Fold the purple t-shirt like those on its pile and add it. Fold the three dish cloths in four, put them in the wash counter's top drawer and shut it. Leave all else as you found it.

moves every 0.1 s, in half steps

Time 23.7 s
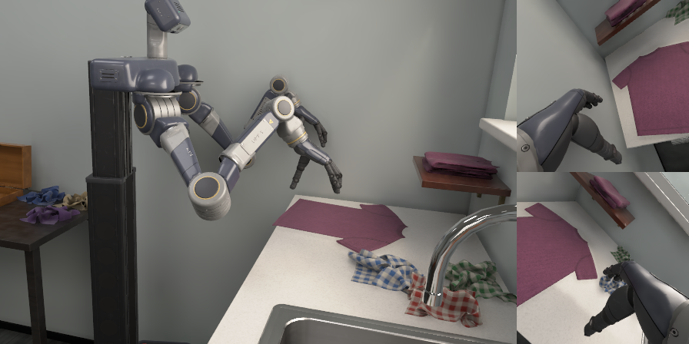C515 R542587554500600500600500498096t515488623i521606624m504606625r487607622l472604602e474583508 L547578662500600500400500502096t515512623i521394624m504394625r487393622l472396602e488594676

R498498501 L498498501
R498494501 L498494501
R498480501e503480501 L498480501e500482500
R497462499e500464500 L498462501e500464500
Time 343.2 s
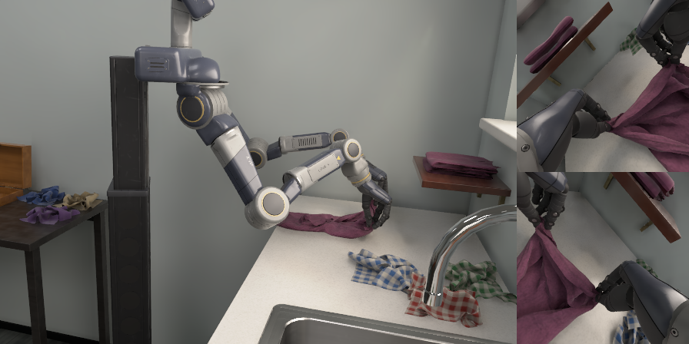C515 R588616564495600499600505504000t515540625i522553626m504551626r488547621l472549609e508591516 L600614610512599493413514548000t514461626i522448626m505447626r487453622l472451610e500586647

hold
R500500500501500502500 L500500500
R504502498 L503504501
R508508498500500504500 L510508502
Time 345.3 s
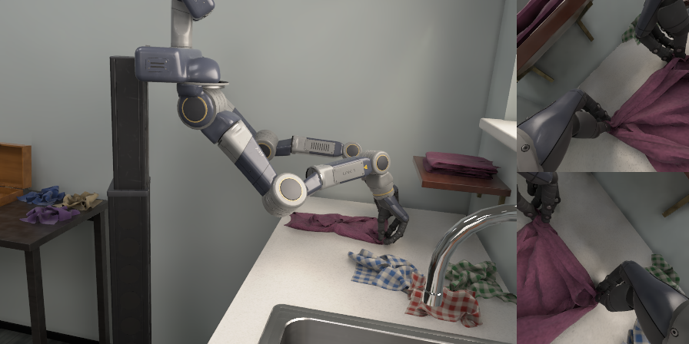C515 R597626562476597499597524504000t515541624i522555627m505553625r487551623l471554610e518584519 L611625610512599493413514548000t514461626i522448626m505447626r487453622l472451610e507578643

Rt500471500i499523499m499528500r499531500l501526499 L496498500
Rt501467501i499521499r501519498
Rt500483500i500513499r502507498l501510498
Rt500496500m500502500l501505499
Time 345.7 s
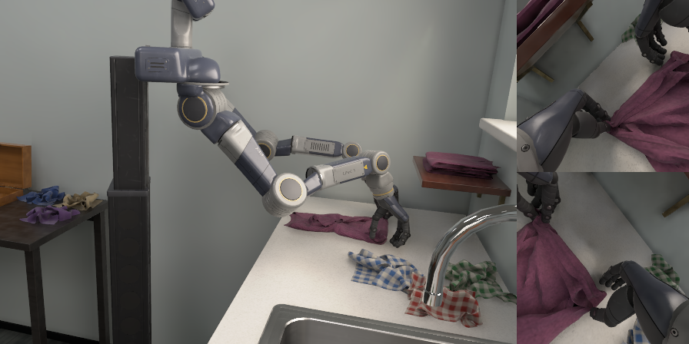C515 R597626562476597499597524504053t515512624i521578625m504580625r487580622l471580609e518584519 L611625610512599493413514548000t514461626i522448626m505447626r487453622l472451610e507578643

Ri500502500
hold
Rt500501500
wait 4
R498496501
hold
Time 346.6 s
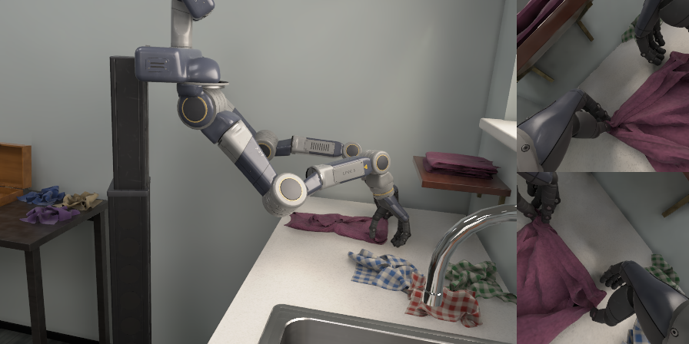C515 R597626562476597499597524504053t515513624i521580625m504581625r488581622l472582609e519583519 L611625610512599493413514548000t514461626i522448626m505447626r487453622l472451610e507578643

hold
R496498502
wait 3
R498496501
hold
hold
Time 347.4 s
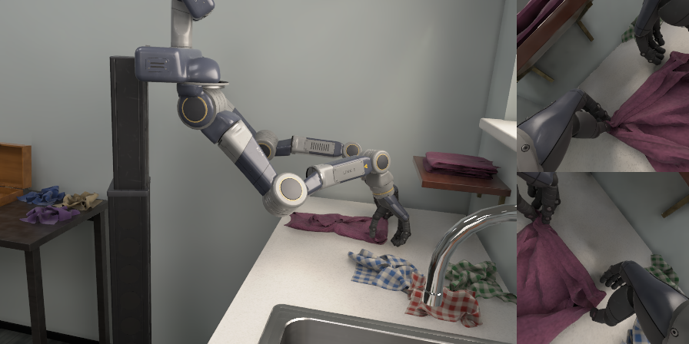C515 R597625562476597500597524504053t515513624i521580625m504581625r488581622l472582609e519583519 L611625610512599493413514548000t514461626i522448626m505447626r487453622l472451610e507578643

R496498502
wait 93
R495494503498500496500
R491490504500498491500
R484484508502496486500
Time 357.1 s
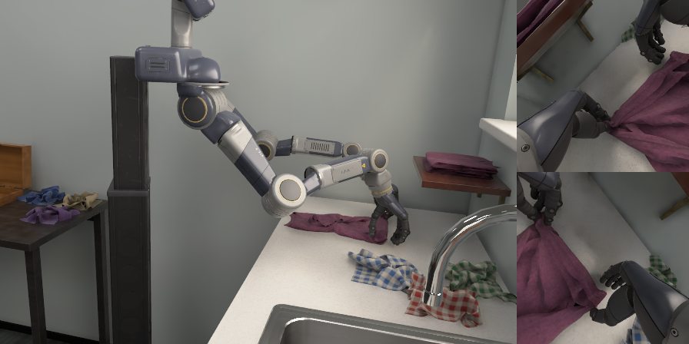C515 R597624563479598499598521504053t515513624i521580625m504581625r488581622l472582609e517584518 L611625610512599493413514548000t514461626i522448626m505447626r487453622l472451610e507578643

R480478510501494479500
R478474515501492475500
R478476520502492472500
R479484521501492470500
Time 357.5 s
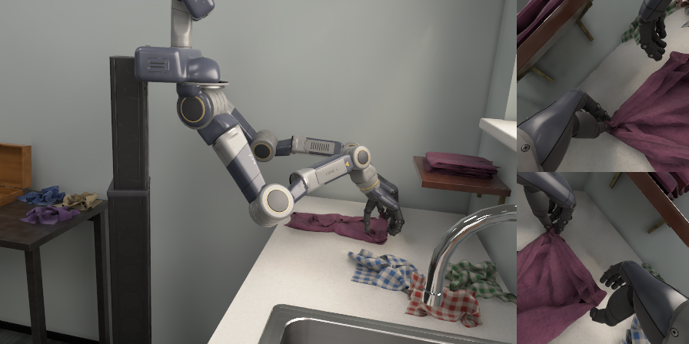C515 R593620565497600500599503510053t515513624i521580625m504581625r488581622l472582609e510591516 L611625610512599493413514548000t514461626i522448626m505447626r487453622l472451610e507578643

R482490522502490472500
R485496529504490471500e462524499
R489500537504492471500
R491500540506492472500
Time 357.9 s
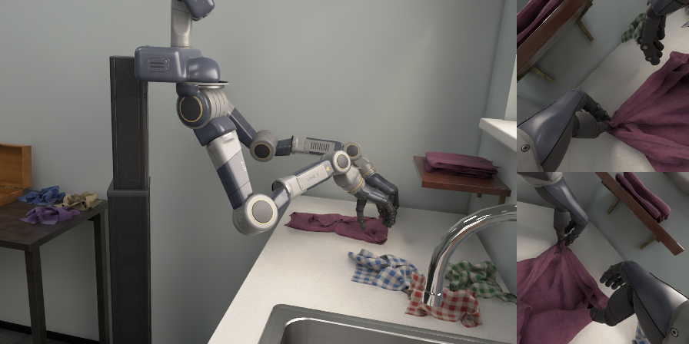C515 R591619572518598503597481516053t515513624i521580625m504581625r488581622l472582609e500597516 L611625610512599493413514548000t514461626i522448626m505447626r487453622l472451610e507578643

R493502541506490472500
R495502536506492471500
R496504529505492473500
R501512515503494483500
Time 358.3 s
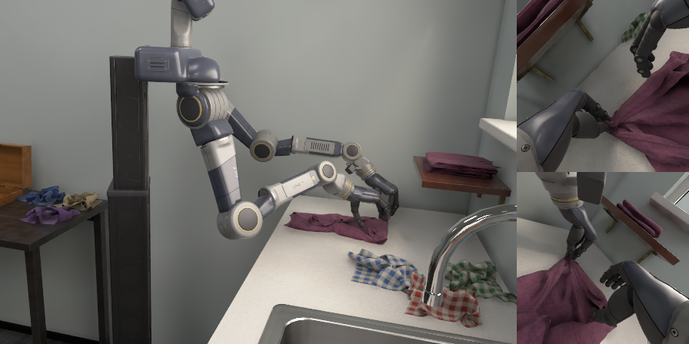C515 R591619580538592509590461521053t515513624i521580625m504581625r488581622l472582609e491602519 L611625610512599493413514548000t514461626i522448626m505447626r487453622l472451610e507578643

R504522505501498493500
R506520499
R506514499
R502506499
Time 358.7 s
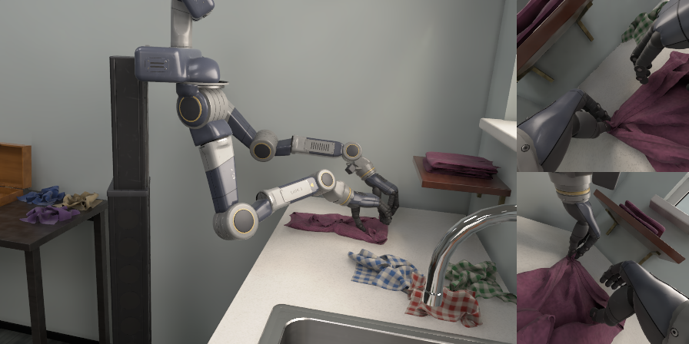C515 R593623580541591509588458522053t515513624i521580625m504581625r488581622l472582609e489603520 L611625610512599493413514548000t514461626i522448626m505447626r487453622l472451610e507578643

hold
hold
hold
R500500500
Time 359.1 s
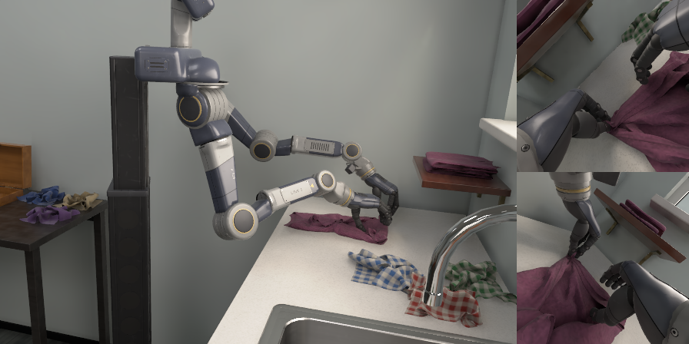C515 R593623580541591509588458522053t515513624i521580625m504581625r488581622l472582609e489603520 L611625610512599493413514548000t514461626i522448626m505447626r487453622l472451610e507578643

R504500498
R506498499
R510498497
R515498495
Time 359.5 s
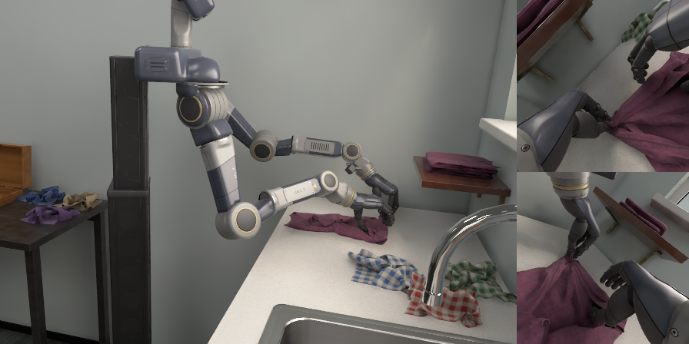C515 R595623580541591509588458522053t515513624i521580625m504581625r488581622l472582609e491602520 L611625610512599493413514548000t514461626i522448626m505447626r487453622l472451610e507578643

R519496493502500499500
R522496494
R521498492
R522498494
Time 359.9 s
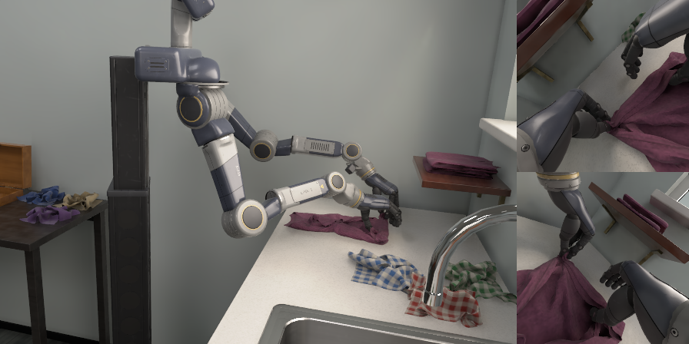C515 R601623578541591510588458522053t515513624i521580625m504581625r488581622l472582609e495600519 L611625610512599493413514548000t514461626i522448626m505447626r487453622l472451610e507578643

R522498494
R522498494
R522498491e524484490
R522498491
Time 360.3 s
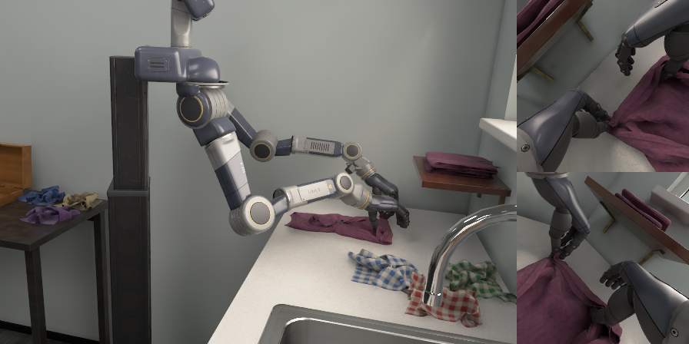C515 R606623576541591510588458522053t515513624i521580625m504581625r488581622l472582609e499598517 L611625610512599493413514548000t514461626i522448626m505447626r487453622l472451610e507578643

R521496492
R520498495
R522496494
R522496491
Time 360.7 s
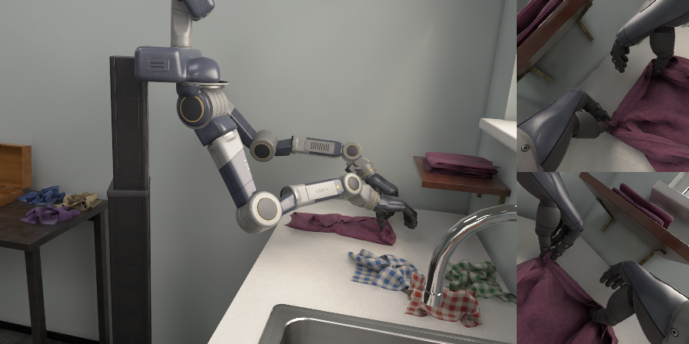C515 R611623575541591510588458522053t515513624i521580625m504581625r488581622l472582609e503595517 L611625610512599493413514548000t514461626i522448626m505447626r487453622l472451610e507578643

R522496491
R521498492
R521498492
R521500492
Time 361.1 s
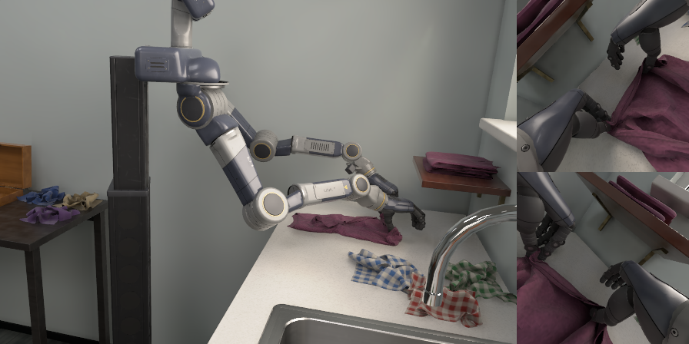C515 R617623573541591510588458522053t515513624i521580625m504581625r488581622l472582609e507592516 L611625610512599493413514548000t514461626i522448626m505447626r487453622l472451610e507578643

R522498494
R520498495
R519498493
R515500495
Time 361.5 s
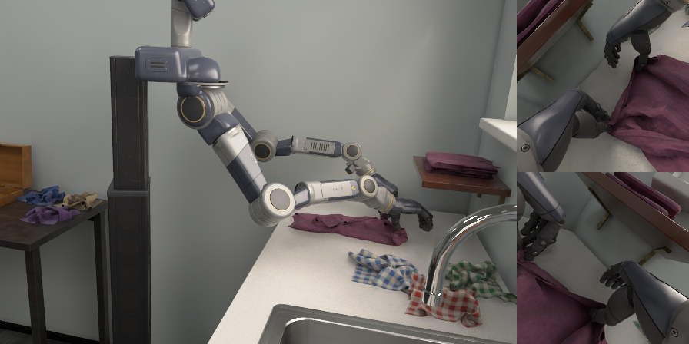C515 R621623571541591510588458522053t515513624i521580625m504581625r488581622l472582609e511590517 L611625610512599493413514548000t514461626i522448626m505447626r487453622l472451610e507578643

R512500497
R505500497
R502500499
R500498500
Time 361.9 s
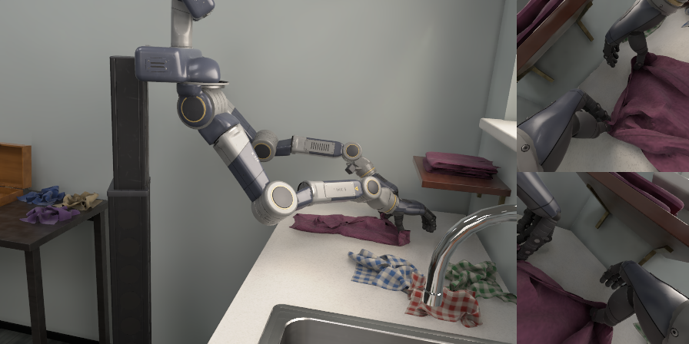C515 R623623571541591510588458522053t515513624i521580625m504581625r488581622l472582609e513588517 L611625610512599493413514548000t514461626i522448626m505447626r487453622l472451610e507578643

hold
R498498501
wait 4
R494494501
R490490503
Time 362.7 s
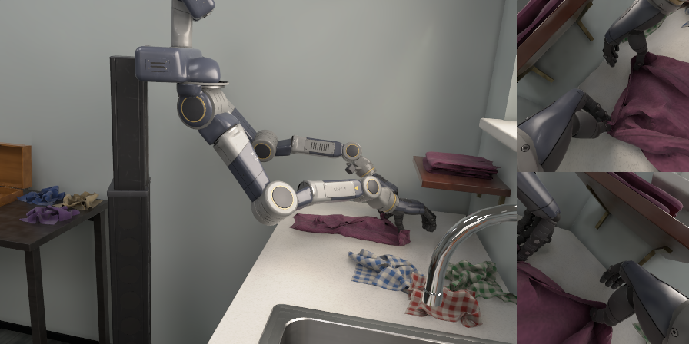C515 R623623571541591510588458522053t515513624i521580625m504581625r488581622l472582609e513588517 L611625610512599493413514548000t514461626i522448626m505447626r487453622l472451610e507578643

R484484503499500503500
R478478504498502505500
R475478503498504505500e501496493
R474484502499504507500
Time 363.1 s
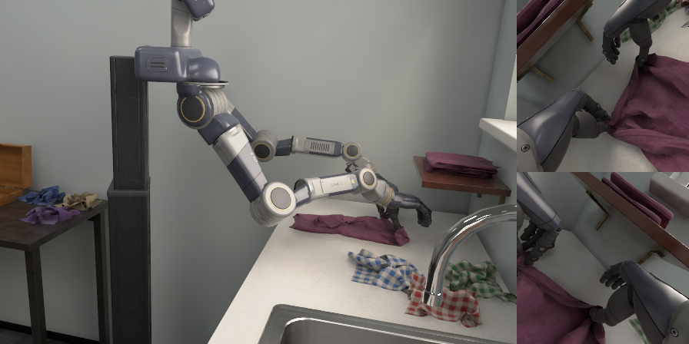C515 R618619571538592508590461520053t515513624i521580625m504581625r488581622l472582609e512589515 L611625610512599493413514548000t514461626i522448626m505447626r487453622l472451610e507578643

R475488494498506510500
R474490488497510512500
R475492481498512514500
R476496478498512514500
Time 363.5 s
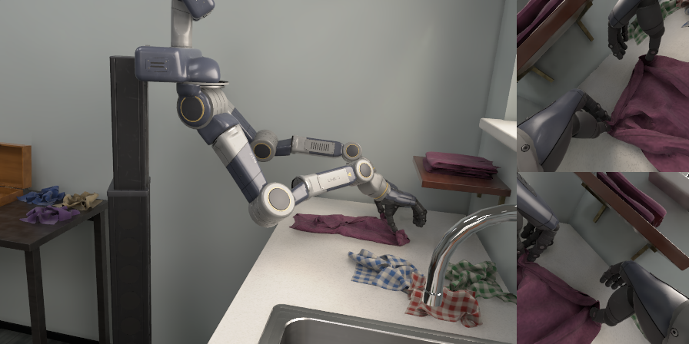C515 R613617568530595505594470514053t515513624i521580625m504581625r488581622l472582609e511589514 L611625610512599493413514548000t514461626i522448626m505447626r487453622l472451610e507578643

R483500479498510514500
R490504485499508512500
R497514488499506507500
R500524491498504505500
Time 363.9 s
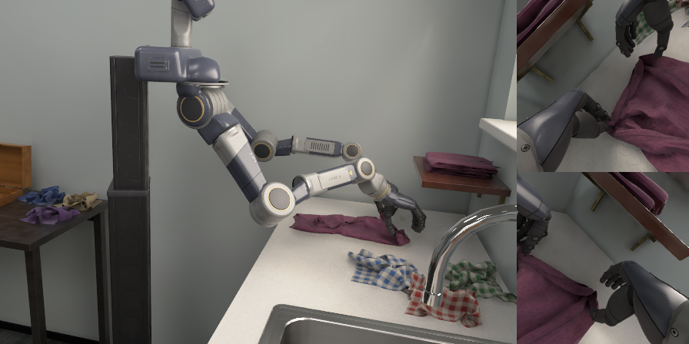C515 R611620564522597502597477509053t515513624i521580625m504581625r488581622l472582609e511588514 L611625610512599493413514548000t514461626i522448626m505447626r487453622l472451610e507578643

R499522494
R499514498
R500506500500502500500
hold
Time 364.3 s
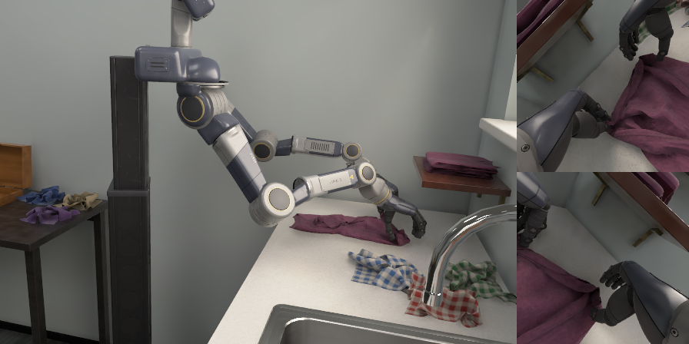C515 R612623564521598502597479507053t515513624i521580625m504581625r488581622l472582609e511589515 L611625610512599493413514548000t514461626i522448626m505447626r487453622l472451610e507578643

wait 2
Rt500505500i500495500m500495500r500495500l500494500
hold
Rt500505500i500495500m500495500r500495500l500494500
Rt500504500i500495500m500495500r500495500l500494500
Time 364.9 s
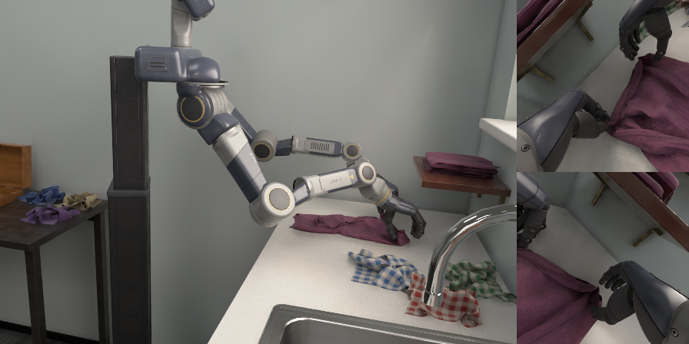C515 R612623564521598502597479507043t515518624i521576625m504576625r488576622l472576609e511589515 L611625610512599493413514548000t514461626i522448626m505447626r487453622l472451610e507578643

Rt500504500i500495500m500495500r500495500l500494500
Rt500504500i500495500m500495500r500494500l500494500
Rt500504500i500495500m500495500r500494500l500495500
Rt499504500i500495500m500495500r500494500l500495500
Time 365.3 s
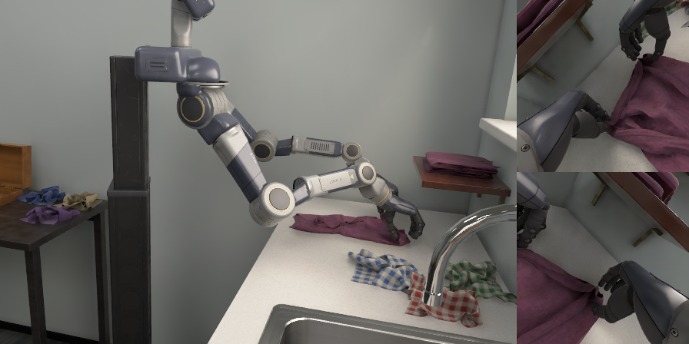C515 R612623564521598502597479507032t516522625i521569625m504569625r488569622l472569609e511589515 L611625610512599493413514548000t514461626i522448626m505447626r487453622l472451610e507578643

Rt499505500i500495500m500495500r500494500l500495500
Rt500505500i500495500m500494500r500494500l500495500
Rt500505500i500495500m500494500r500494500l500495500
Rt500505500i500495500m500494500r500494500l500495500
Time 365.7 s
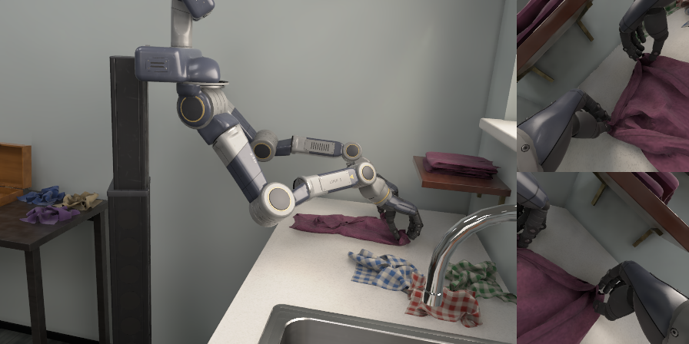C515 R612623564521598502597479507020t515528625i521563626m504562626r488562622l472563609e511589515 L611625610512599493413514548000t514461626i522448626m505447626r487453622l472451610e507578643

Rt500505500i500494500m500494500r500494500l500495500
Rt500505500i500494500m500494500r500494500l501495500
Rt500506500i500494500m500494500r500494500l501495500
Rt500506500i500494500m500494500r500494500l500495500
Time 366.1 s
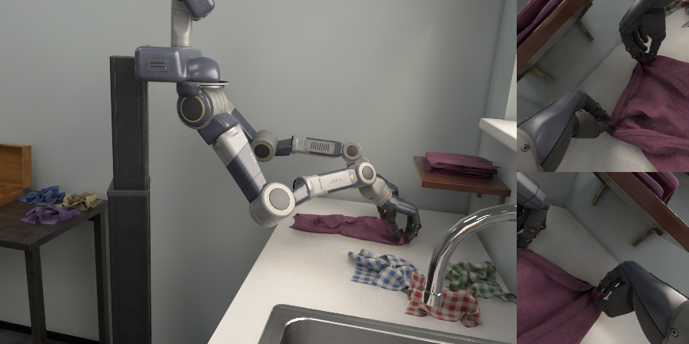C515 R612623564521598502597479507006t515534625i521556626m504555626r488554622l473556609e511589515 L611625610512599493413514548000t514461626i522448626m505447626r487453622l472451610e507578643

Rt500506500i500494500m500494500r500494499l500495500
Rt500506500i500493499m500494500r500495499l500495500
Rt500506499i500494498m500495499l500496500
Rt500508499
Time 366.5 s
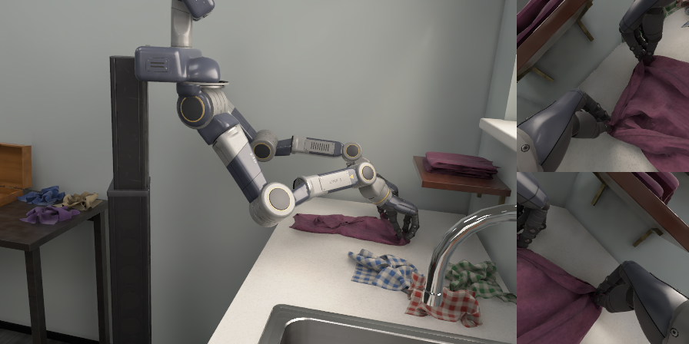C515 R612623564521598502597479507000t515537626i521550626m503549626r488548621l472550609e511589515 L611625610512599493413514548000t514461626i522448626m505447626r487453622l472451610e507578643

Rt501511496i499494498m501496498
Rt503527489i498487495m501492496
Rt505540479i497479490m502488493
Rt506543476i498477488m502487493
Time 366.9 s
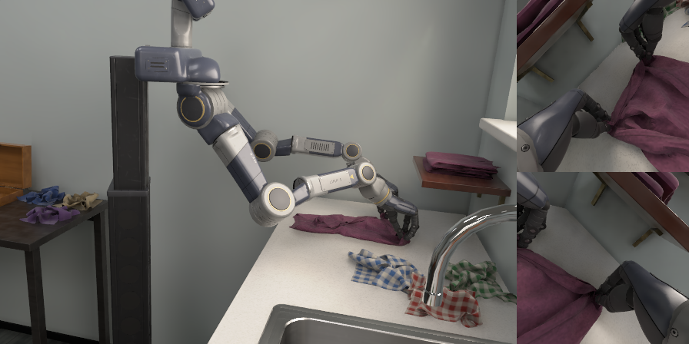C515 R612623564521598502597479507000t514540625i519549625m503548626r488547621l472549609e511589515 L611625610512599493413514548000t514461626i522448626m505447626r487453622l472451610e507578643

hold
R496500502m503488493
hold
R496500502
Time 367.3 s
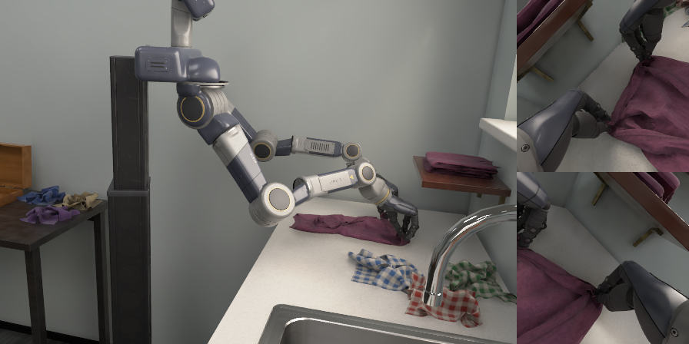C515 R612623564521598502597479507000t515542624i522548625m503548626r488547621l472549609e511589515 L611625610512599493413514548000t514461626i522448626m505447626r487453622l472451610e507578643

R496500502
R496500502
R496500502
R495500503
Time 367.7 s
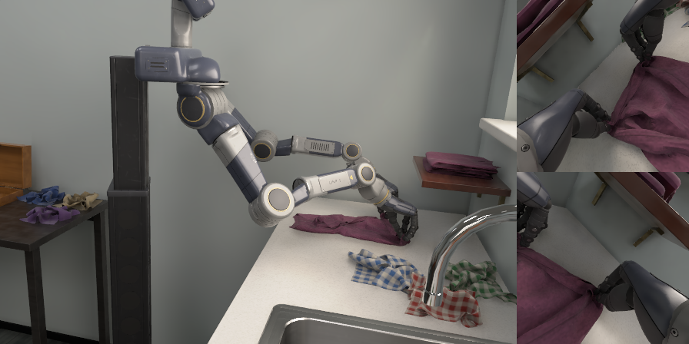C515 R612624564521598502597479507000t515542624i522548625m503548626r488547621l472549609e511589515 L611625610512599493413514548000t514461626i522448626m505447626r487453622l472451610e507578643

hold
R496500502
hold
R496500502
hold
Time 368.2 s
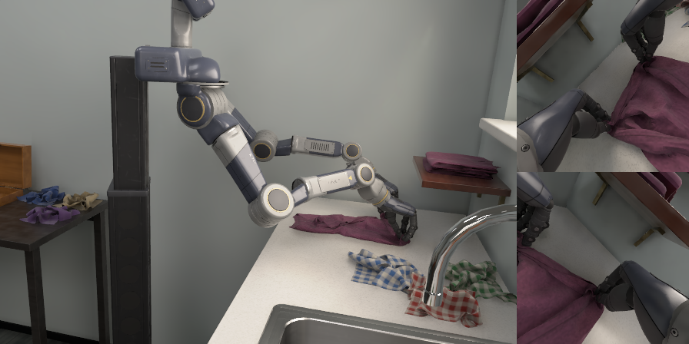C515 R611624564521598502597479507000t515542624i522548625m503548626r488547621l472549609e510589515 L611625610512599493413514548000t514461626i522448626m505447626r487453622l472451610e507578643

R497500504
hold
R496500502498500501500
hold
